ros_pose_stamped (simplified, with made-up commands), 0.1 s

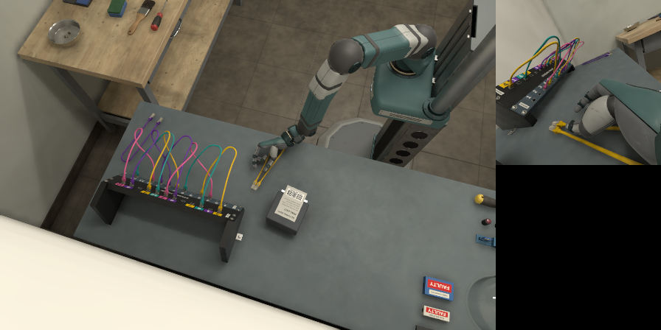R 485 467 869, 11 93 -36, 99 -12 -1, 12, tips 15 28 125, 15 65 125, 6 44 74. Base. Camera 333 930 2090, 15 -35 -93, -96 -28 -5
pose: {position: {x: 0.4853, y: 0.4667, z: 0.8694}, orientation: {x: -0.619, y: -0.543, z: -0.421, w: 0.380}}
gripper: {position: 0.0119}
thumb: {thumb_x: 0.0148, thumb_y: 0.0275, thumb_z: 0.1247}
index: {index_x: 0.0151, index_y: 0.0654, index_z: 0.1254}
middle: {middle_x: 0.0064, middle_y: 0.0435, middle_z: 0.0741}
base: {forward: 0.0000, left: 0.0000, turn_left: 0.000}

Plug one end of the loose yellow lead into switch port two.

pose: {position: {x: 0.4851, y: 0.4665, z: 0.8567}, orientation: {x: -0.618, y: -0.544, z: -0.420, w: 0.381}}
gripper: {position: 0.0115}
thumb: {thumb_x: 0.0148, thumb_y: 0.0282, thumb_z: 0.1245}
index: {index_x: 0.0148, index_y: 0.0650, index_z: 0.1253}
middle: {middle_x: 0.0063, middle_y: 0.0434, middle_z: 0.0737}
base: {forward: -0.0002, left: 0.0000, turn_left: 0.000}
